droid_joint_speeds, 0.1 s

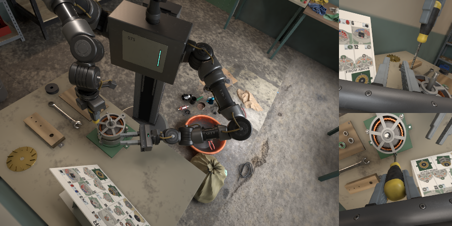R joints 140 3 -132 102 -42 41 -144, 493 -70 294, 1 0 -100, 46 89 1, 29. L joints 72 47 -110 120 27 -3 -117, 510 57 196, 43 -90 1, -90 -43 0, 24. Torso joints 726. Base. Camera 858 215 973, -58 -1 -81, -27 95 18

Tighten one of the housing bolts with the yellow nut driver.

[0.00, 0.00, 0.00, 0.00, 0.00, 0.00, 0.00, 1.00, 0.00, 0.00, 0.00, 0.00, 0.00, 0.00, 0.00, 0.78, 0.000, 0.000, 0.000, 0.00]
